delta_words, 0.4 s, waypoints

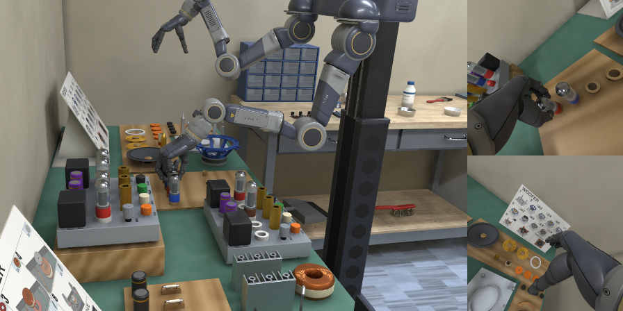R -232 221 1857, 0 100 0, -97 0 -25, 96, tips 15 -12 123, 21 106 124, 4 106 125, -13 107 122, -28 104 102. L -154 530 1317, 0 100 0, 97 0 25, 24, tips 15 -27 124, 24 -65 125, 6 -67 125, -10 -40 65, -21 -39 59. Base. Camera 595, 2 33 95, 100 -6 0

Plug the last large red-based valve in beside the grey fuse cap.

R right 0 tipaway 0t500500500 L right 1 up 43 near 1 tipaway 0 close 16t502477493i498512497m499513496r500500496l501499496 B500500500
